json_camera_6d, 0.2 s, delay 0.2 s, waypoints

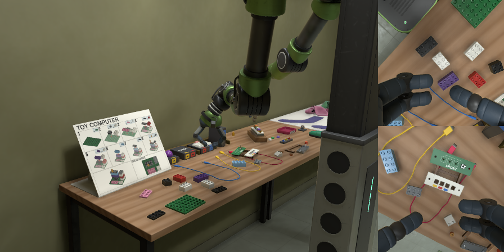R 323 -33 1983, -4 93 35, 1 -35 94, 42, tips 0 -30 130, 12 29 131, -12 29 131. L 85 85 1608, -2 97 25, -100 -3 2, 19, tips 0 19 129, 12 -18 131, -12 -18 131. Base. Camera 672, 2 -97 -26
{"right": {"position": [0.323, -0.033, 1.983], "rotation": [-0.999, -0.042, -0.004, 0.012, -0.353, 0.936], "gripper": 0.042, "thumb": [0.000, -0.030, 0.130], "index": [0.012, 0.029, 0.131], "middle": [-0.012, 0.029, 0.131]}, "left": {"position": [0.085, 0.085, 1.608], "rotation": [-0.029, 0.252, -0.967, -0.999, -0.031, 0.021], "gripper": 0.019, "thumb": [0.000, 0.019, 0.129], "index": [0.012, -0.018, 0.131], "middle": [-0.012, -0.018, 0.131]}, "base": [0.000, 0.000, 0.000]}

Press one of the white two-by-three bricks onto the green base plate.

{"right": {"position": [0.363, -0.026, 1.979], "rotation": [-0.816, -0.171, 0.552, 0.577, -0.230, 0.784], "gripper": 0.042, "thumb": [0.000, -0.030, 0.130], "index": [0.012, 0.029, 0.131], "middle": [-0.012, 0.029, 0.131]}, "left": {"position": [0.084, 0.085, 1.607], "rotation": [-0.029, 0.251, -0.968, -0.999, -0.031, 0.021], "gripper": 0.020, "thumb": [0.000, 0.019, 0.129], "index": [0.012, -0.018, 0.131], "middle": [-0.012, -0.018, 0.131]}, "base": [0.000, 0.000, 0.000]}
